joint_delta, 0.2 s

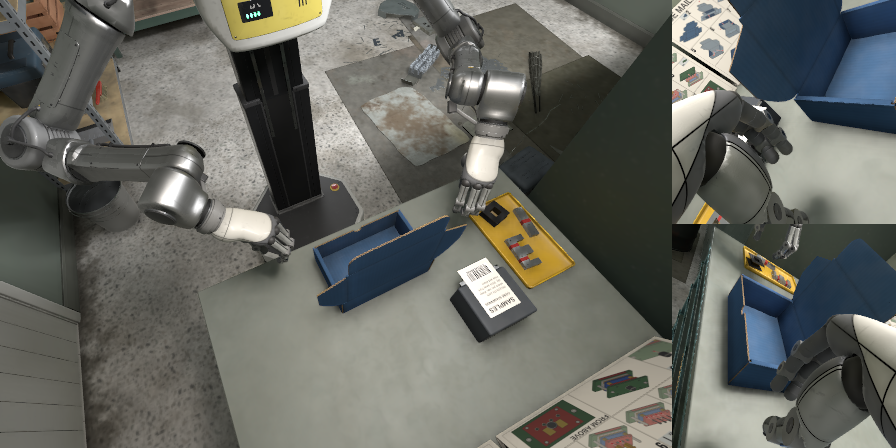R joints 16 56 -34 127 60 -53 -10, 519 -205 132, 11 10 -99, 46 87 14, 24, tips 15 30 134, 25 70 135, 7 71 135, -11 71 131. L joints 16 40 -23 118 45 -71 3, 580 239 119, 1 -2 -100, -78 63 -2, 57, tips 13 -15 134, 25 -87 136, 6 -88 135, -11 -88 131. Torso joints 879. Base. Camera 876 -201 766, -47 19 -86, 43 90 -3

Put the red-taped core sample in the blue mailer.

R500500500500500500500499t500500500i500500500m500500500r500499500 L534494506421495510505519t498511499i500489500m500489500r500489500
